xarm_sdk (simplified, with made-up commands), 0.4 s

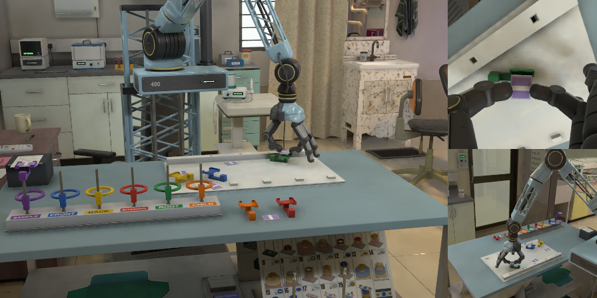R 537 332 45, 0 0 -100, 65 76 0, 23, tips 0 -26 158, 30 98 175, 0 20 160, -30 95 177. Base. Camera 2092 -330 524, -93 26 -27, 27 96 -1
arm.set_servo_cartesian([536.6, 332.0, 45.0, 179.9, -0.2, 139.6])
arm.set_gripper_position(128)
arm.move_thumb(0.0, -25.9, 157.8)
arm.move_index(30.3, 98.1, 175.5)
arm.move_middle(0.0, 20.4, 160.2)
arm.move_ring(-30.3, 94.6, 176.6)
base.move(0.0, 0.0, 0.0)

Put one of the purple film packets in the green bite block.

arm.set_servo_cartesian([536.3, 332.4, 40.7, 179.9, -0.2, 139.6])
arm.set_gripper_position(45)
arm.move_thumb(0.0, -19.3, 154.8)
arm.move_index(30.3, 98.0, 175.5)
arm.move_middle(0.0, 11.2, 155.5)
arm.move_ring(-30.3, 94.5, 176.7)
